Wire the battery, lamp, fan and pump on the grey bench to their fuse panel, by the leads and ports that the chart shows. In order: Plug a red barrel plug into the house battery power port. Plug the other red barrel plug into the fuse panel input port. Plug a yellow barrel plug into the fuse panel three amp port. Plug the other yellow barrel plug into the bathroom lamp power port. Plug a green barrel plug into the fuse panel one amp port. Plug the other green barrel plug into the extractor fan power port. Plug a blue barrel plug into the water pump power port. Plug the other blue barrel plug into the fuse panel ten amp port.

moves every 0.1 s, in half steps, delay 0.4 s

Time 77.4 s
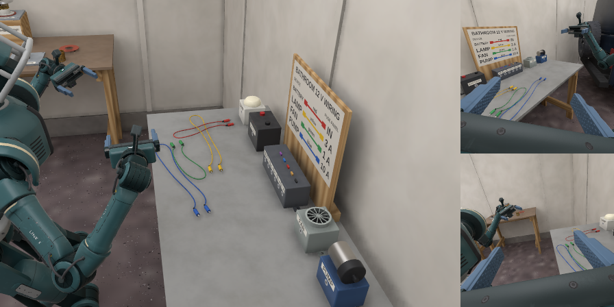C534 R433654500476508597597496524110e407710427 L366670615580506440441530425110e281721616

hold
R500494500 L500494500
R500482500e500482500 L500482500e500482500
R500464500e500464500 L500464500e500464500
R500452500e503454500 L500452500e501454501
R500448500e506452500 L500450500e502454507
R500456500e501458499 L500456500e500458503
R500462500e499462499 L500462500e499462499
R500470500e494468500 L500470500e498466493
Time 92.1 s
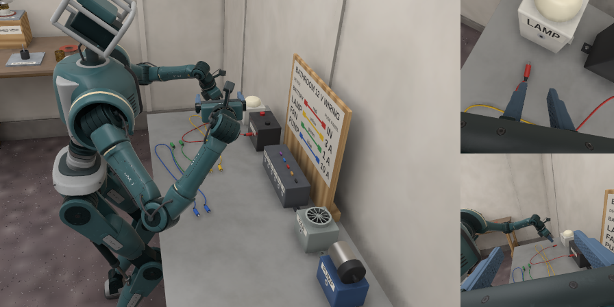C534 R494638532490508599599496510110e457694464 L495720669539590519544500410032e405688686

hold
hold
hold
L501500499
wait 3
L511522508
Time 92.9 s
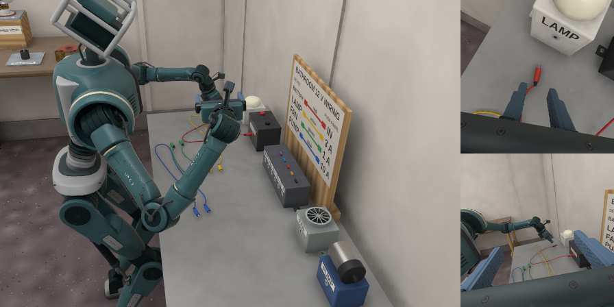C534 R494638532490508599599496510110e457694464 L494725673539590520545500411032e403689687

L523544514500502500500
L524554515
L521548512
L516538510499500499500
L511528506
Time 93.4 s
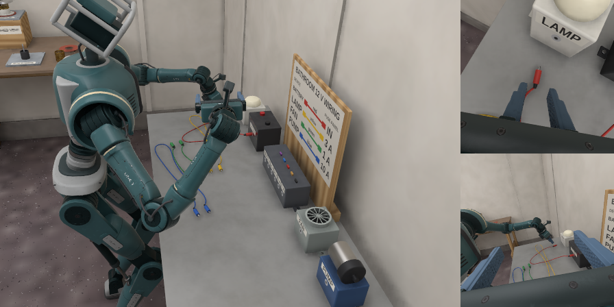C534 R493638532490508599599496510110e457694464 L496728674539590520545501411032e403689686

L506514503
L503504500
hold
L500500500500500500468
hold
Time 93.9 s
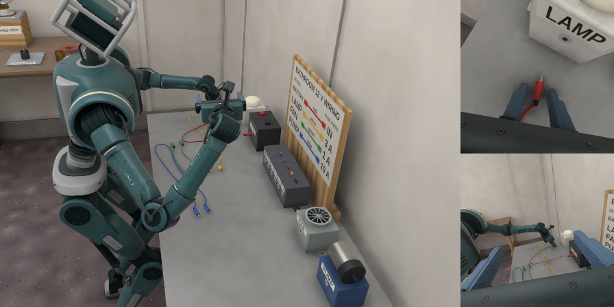C534 R494638532490508599599496510110e457694464 L501739677539590519544500410032e405693683

hold
hold
hold
hold
hold
hold
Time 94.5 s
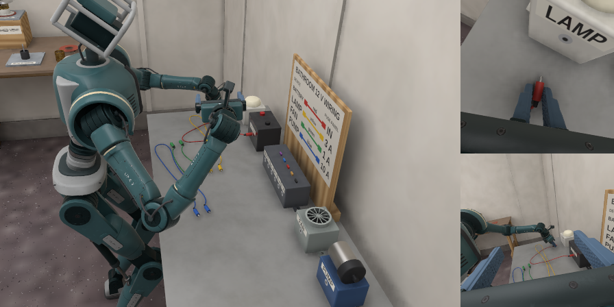C534 R494638532490508599599496510110e457694464 L501739677539590519544500410012e406693683

L501476493
L503452480500502500500
L505438455500504500500
L509438428500506500500
L512448411501508501500
L513458404501508501500
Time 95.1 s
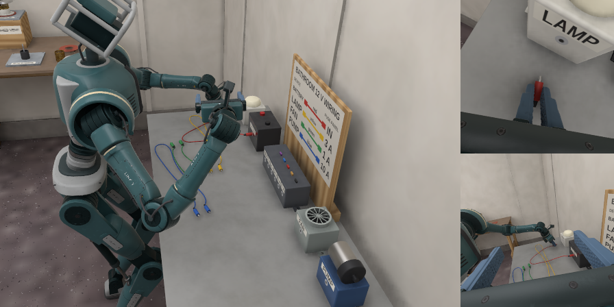C534 R494638533490508599599496510110e457694464 L501735676539590519544500410011e406693683

L514468399500508500500
L517474397499508499500
L517480394497508500500e560502455
L518484392499508501500e566482464
L518488392499508501500e567472465
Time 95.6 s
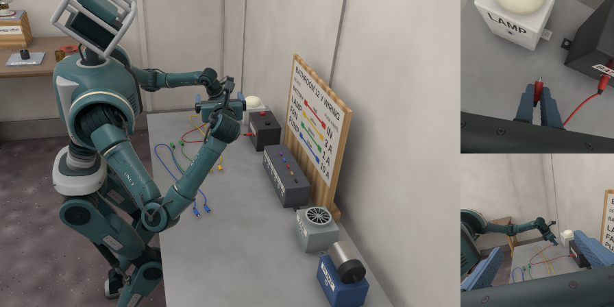C534 R494638532490508599599496510110e457694464 L504721654540590517538501408011e416693679

L518492395500508500500e565470460
L521496395500508500500e562476448
L523498394499508501500e560474444
L526504394499508501500e556482434
L530508395499508499500
